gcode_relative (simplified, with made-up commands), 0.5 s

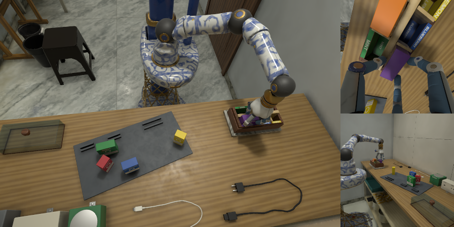R 509 347 888, -2 2 -100, 100 1 -2, 51, tips 0 -36 147, 28 17 146, -27 17 146. Base. Camera 842 -129 1610, -49 12 -87, 14 99 6

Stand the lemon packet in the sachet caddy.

G91 G1 X0.4 Y-3.2 Z41.3 A0.0 B0.0 C0.0 S53.8
M100 (thumb) 0.0 1.0 -0.2
M100 (index) 1.6 0.2 0.2
M100 (middle) -0.9 -0.4 -0.2
